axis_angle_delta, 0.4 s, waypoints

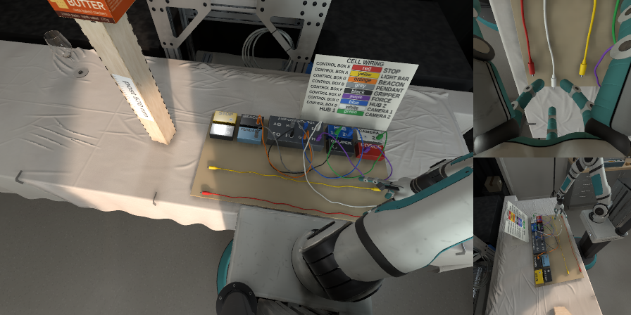R 323 -315 92, 0 3 -100, 59 -80 -3, 135, tips 0 -118 127, 112 -37 129, 13 18 147, -51 70 147, -21 -7 147. Base. Camera 5 196 870, 46 8 -88, 17 -99 0

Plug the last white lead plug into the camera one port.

position: 0.4 -4.3 -4.7; rotation: -0.98 0.00 0.19 5.8; gripper: 13.5; thumb: 0.0 0.0 0.0; index: 0.0 0.0 0.0; middle: 0.0 0.0 0.0; ring: 0.0 0.0 0.0; little: 0.0 0.0 0.0
base: 0.0 0.0 0.0
